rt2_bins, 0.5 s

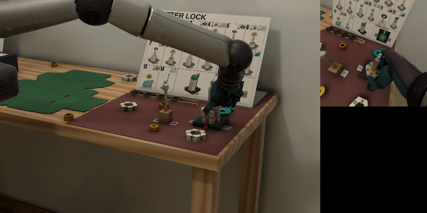R 415 -521 46, 0 41 -91, 100 -5 -2, 35, tips 15 13 110, 15 81 111, 6 44 74, -10 40 65, -21 39 59. Base. Camera -751 -866 465, 87 37 -32, 39 -92 1

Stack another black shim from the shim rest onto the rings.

0 132 133 202 128 128 121 184 128 131 128 128 125 127 127 128 128 127 128 128 128 128 128 128 128 128
